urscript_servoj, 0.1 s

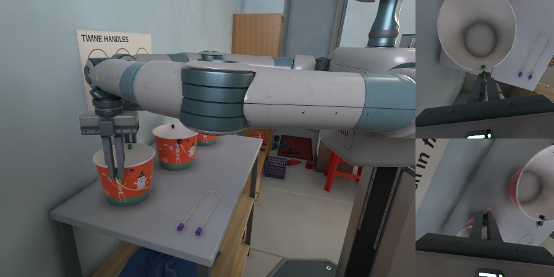R joints 93 16 -91 58 -87 91 -55, 769 -127 140, 0 0 -100, -99 -11 0, 12. L joints 94 17 -93 66 94 -90 -35, 742 103 141, 0 0 -100, -99 -11 0, 12. Torso joints 635. Base. Camera 508 700 470, -1 -94 -35, -100 0 2
servoj([1.6236, 0.2800, -1.5875, 1.0063, -1.5267, 1.5939, -0.9580]) # right
rq_move(231) # right
servoj([1.6452, 0.2962, -1.6226, 1.1453, 1.6423, -1.5686, -0.6167]) # left
rq_move(231) # left
set_torso([0.635])
set_base([0.000, 0.000, 0.0000])

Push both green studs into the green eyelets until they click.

servoj([1.6217, 0.2747, -1.5859, 1.0071, -1.5252, 1.5911, -0.9525]) # right
rq_move(255) # right
servoj([1.6429, 0.2905, -1.6206, 1.1421, 1.6427, -1.5658, -0.6149]) # left
rq_move(243) # left
set_base([0.000, 0.000, -0.0001])
